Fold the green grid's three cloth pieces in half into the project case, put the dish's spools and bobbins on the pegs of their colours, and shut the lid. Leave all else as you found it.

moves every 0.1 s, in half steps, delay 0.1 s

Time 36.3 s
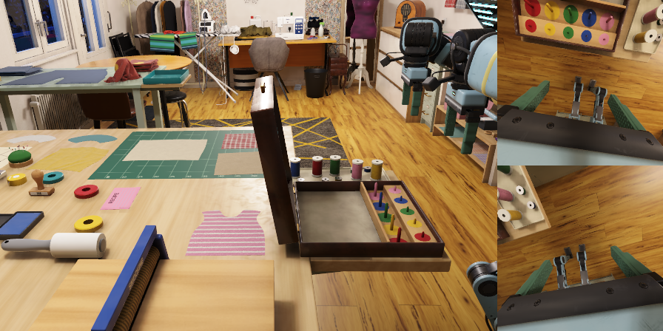C524 R625594560500600500513500599110e662557625 L620591476499600500512500599110e634557403

hold
B500499500
B501497501
B503494501
B504491502
B505489503
B506486503
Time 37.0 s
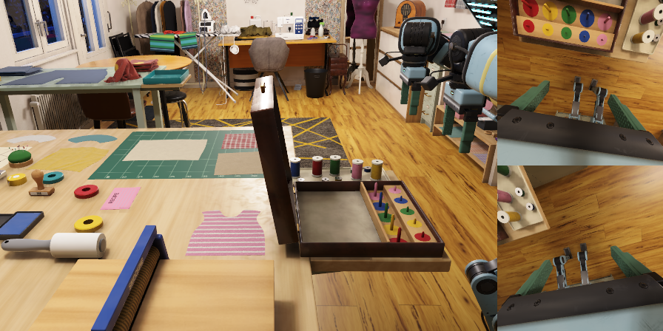C524 R624594562500600500512500599110e661557628 L620591478499600500512500599110e634557405

B508483503
B509481504
B510478505
B510476506
B511474506
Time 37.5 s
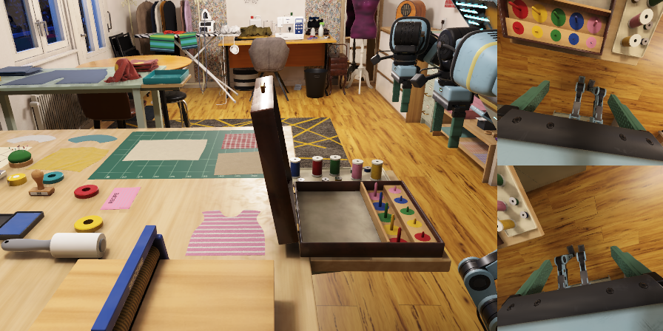C524 R620594572500600500510500599110e655557639 L617591488499600500510500599110e632557416

B513472506
B514469506
B514468507
B515467508
B516465508
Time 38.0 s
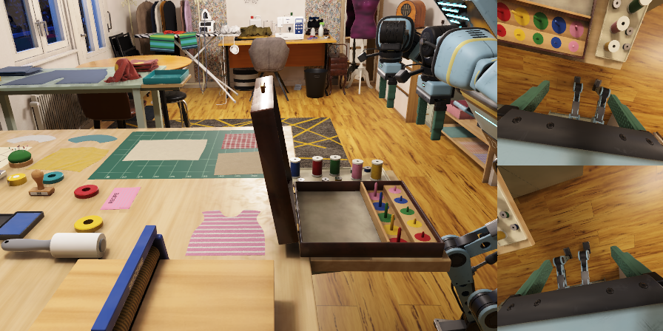C524 R613594585500600500508500600110e648557652 L612591501499600500508500600110e629557429

B516464508
B516463508
B517462508
B517461508
B517461509
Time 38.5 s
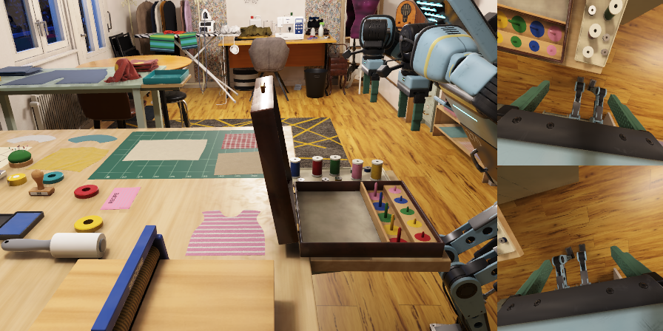C524 R604594604500600500505500600110e634557674 L605591520499600500505500600110e624557451

B518461509
B518462509
B517461509
B517462508
B517463508
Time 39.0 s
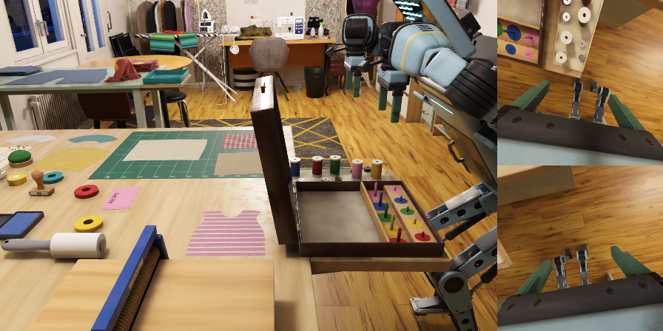C524 R594594621500600500502500600110e624557690 L598591537500600500502500600110e620557466

B516464508
B515465508
B515466508
B515467507
B514468507
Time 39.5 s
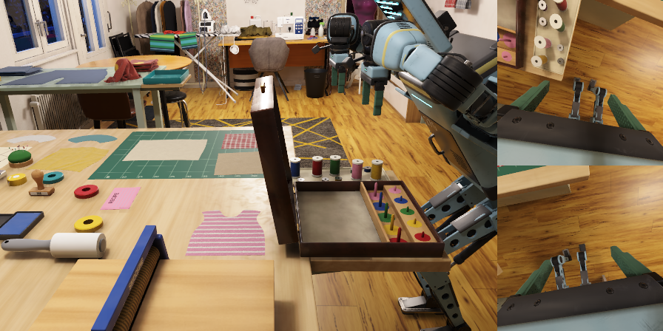C524 R584594638500600500499500600110e612557707 L591591554499600500498500600110e615557483

B513470506
B512472506
B511475506
B510477505
B510480504
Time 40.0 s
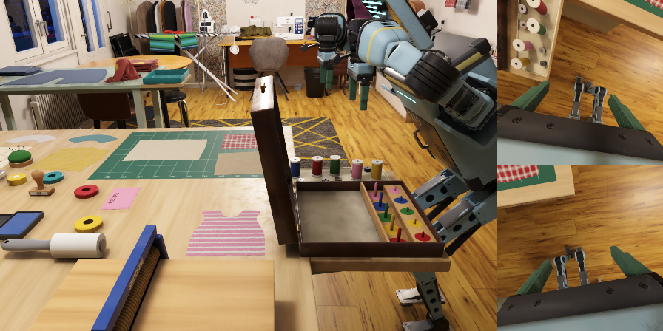C524 R575594652500600500496500600110e600557723 L584591569499600500496500600110e609557500

B508482504
B507484504
B506487503
B504490502
B503493502
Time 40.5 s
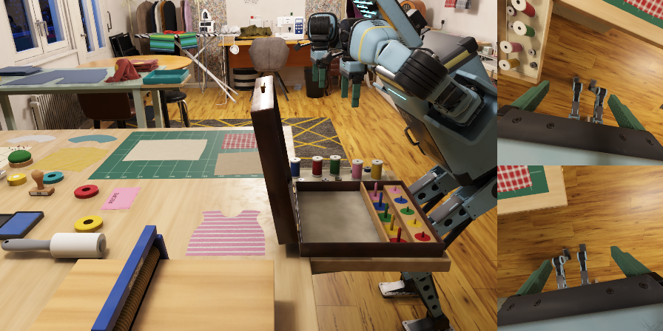C524 R571594659500600500495501600110e595557729 L581591575499600500495500600110e607557506

B502496501
hold
hold
hold
hold
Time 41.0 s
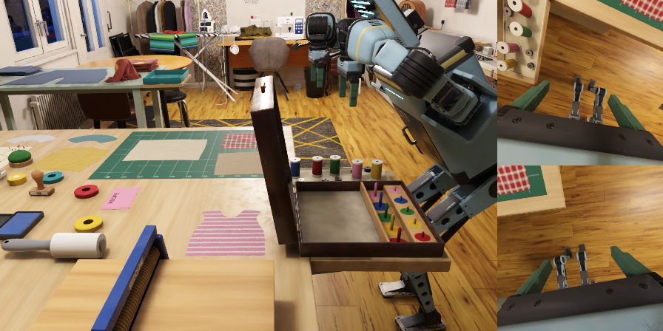C524 R569594661500600500494500600110e594557731 L580591577499600500494500600110e606557508

R501500497
R501502493497502499500
R502502487494504497500
R504504484491504496500e503496501
R506504478489504497500e503496501
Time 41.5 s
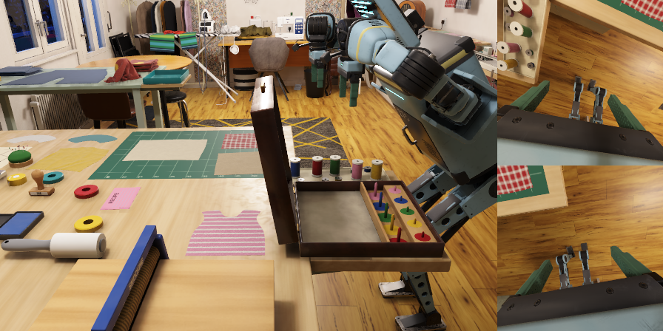C524 R570594659502600496496504600110e594558731 L580591577499600500494500600110e606557508

R507504473488506495500e502496499
R509504467485508495500e501496497
R509504463483510494500e500500500
R509504460482512492500e499498498
R512502456480514489500e501496497
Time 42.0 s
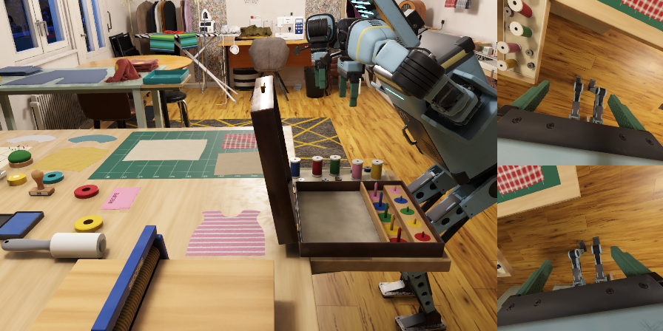C524 R572596650506598483504517598110e594557730 L580591577499600500494500600110e606557508

R511498450477514488500e501496497
R511498447474516487500e501496497
R511494443473520485500e502494499
R509490444472522484500e501496497
R508486440471524482500e501496497
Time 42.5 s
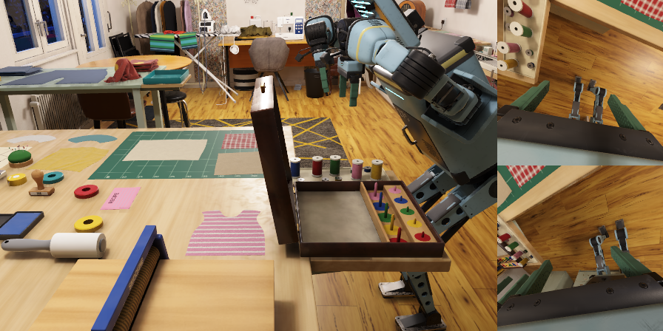C524 R575595635513590459524537590110e594555729 L580591577499600500494500600110e606557508

R505484440470528480500e501496497
R500480440469530478500e501496497
R497476442470532476500e501496497
R490472441468534472500e501494497
R482468444465536471500e501494497
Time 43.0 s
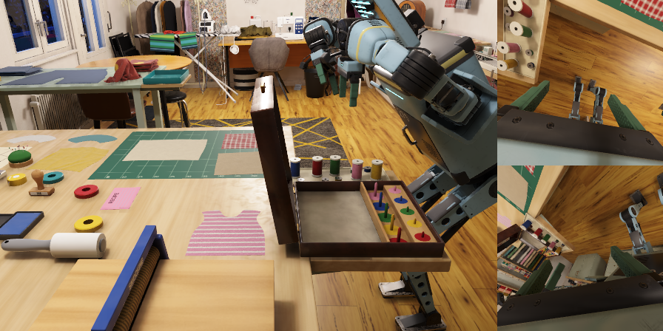C524 R575588617515569429559551562110e594553728 L580591577499600500494500600110e606557508

R476466449465538471500e502496499
R469464453466542469500e502494496
R458460459467544466500e501494495
R451458466466544464500e501492495
R445456472463546463500
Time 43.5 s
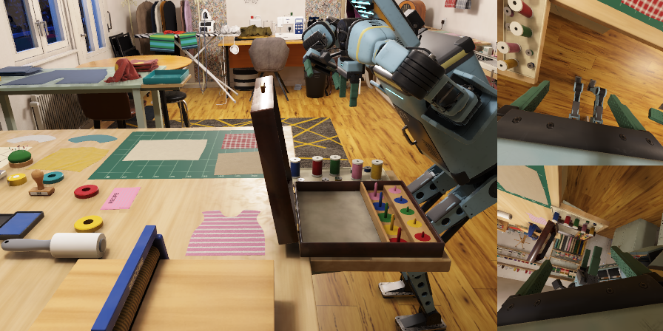C524 R566579606502543410588542522110e594552727 L580591577499600500494500600110e606557508

R440458479463548463500
R433460488463550459500
R431462496462552457500
R431468505464552456500e499490487
R434478513467552454500e497496490
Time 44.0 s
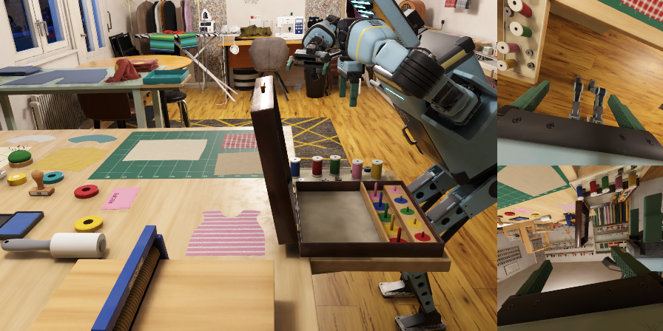C524 R547567602464514408593497464110e594549724 L580591577499600500494500600110e606557508

R438490517472548454500
R446502519475544457500e495496487
R450510522480544456500e492498486
R454520524484544456500e490500483
R453528527486546455500e487502477
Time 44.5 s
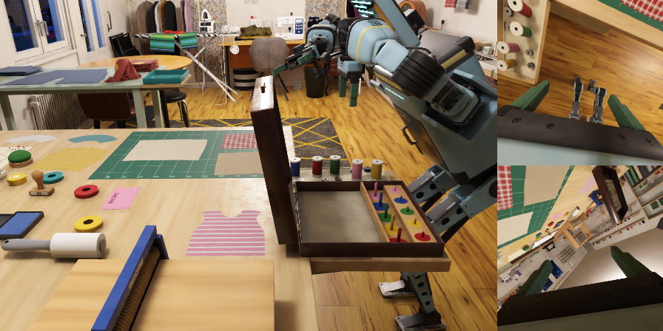C524 R533567607436516425563455437110e593549721 L580591577499600500494500600110e606557508

R451534528486548455500e487500473
R447538532487552452500e483500466
R443540533487556452500e478504457
R440540532486558451500e473510449
R447538528485556453500e474512446
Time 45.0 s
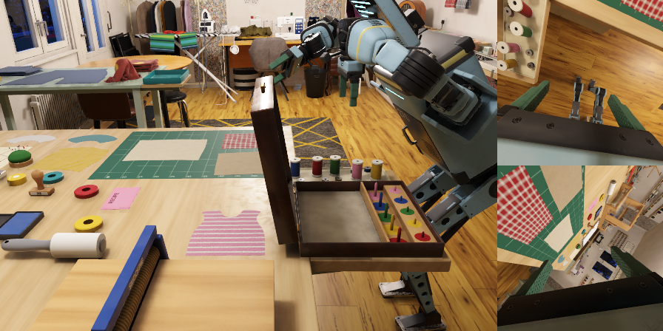C524 R518578616420542457501430429110e588549713 L580591577499600500494500600110e606557508

R457536522487552457500e476514445
R469536518489548460500e475518443
R480534514489544465500e480516449
R490536510489542465500e483514450
R499536505491540464500e483520450
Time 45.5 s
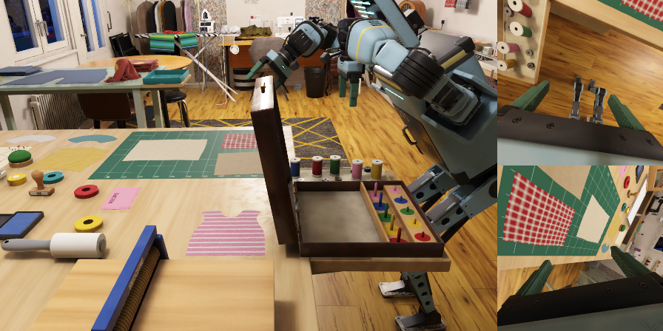C524 R509589621432572488440435453110e581555696 L580591577499600500494500600110e606557508

R507536501491536464500
R515534498492532466500
R519532496493530467500
R522530494496526468500
R527526491496524468500
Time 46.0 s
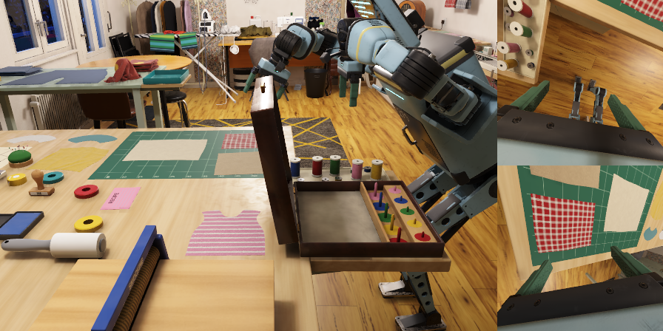C524 R512597620455589499413456478110e578559686 L580591577499600500494500600110e606557508

R527524491495522471500
R527522491496518472500
R528518489497516474500
R526514490498514476500
R525512491497512479500
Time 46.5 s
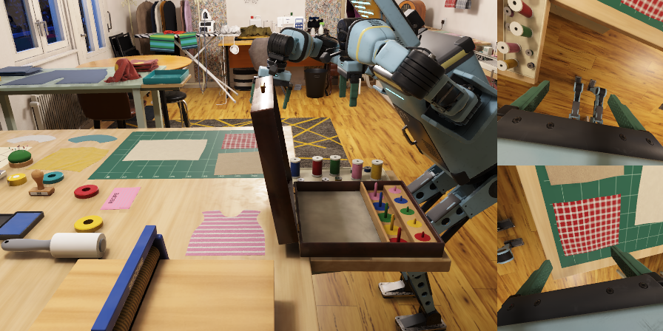C524 R520603618481598501402481496110e577563677 L580591577499600500494500600110e606557508

R522510490498510480500
R518508492500508484500
R515506494499506487500
R513504495499506489500
R510502497499504494500
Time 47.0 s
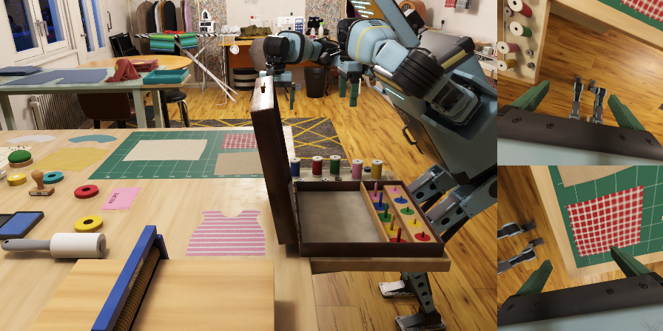C524 R525605616497600500400497505110e576566672 L580591577499600500494500600110e606557508

R506502499500502496500
hold
hold
R500500500500500500460 L496502500500504500460
R500500500500500500460 L489502501500510500460
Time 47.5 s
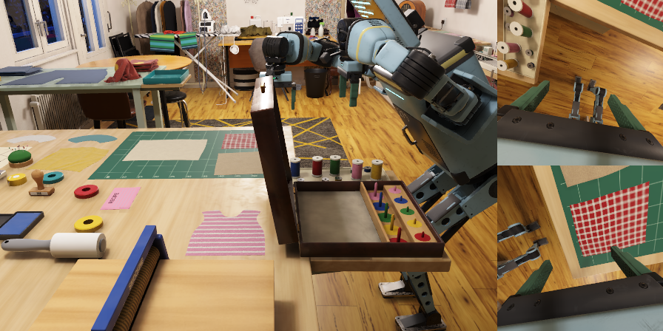C524 R526606615500600500400500506110e576567671 L580591577499600500495500600109e606557508

R500500500500500500460 L480504502500516500460
R500500500500500500460 L473506501500522500461
L467508503500528500500
L464510505500532500500
L461510504500534500500
